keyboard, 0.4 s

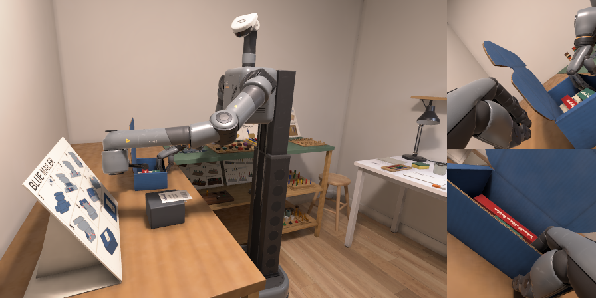R -281 435 1181, -10 99 -4, -95 -11 -30, 0, tips 16 39 123, 24 52 124, 6 53 123, -13 53 120. L -377 330 917, -22 79 58, 29 62 -73, 0, tips 16 -40 123, 24 -52 125, 6 -50 124, -13 -51 121. Base. Camera 452, 1 25 97, 100 -4 0

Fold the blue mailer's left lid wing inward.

L> a1 w2 e1
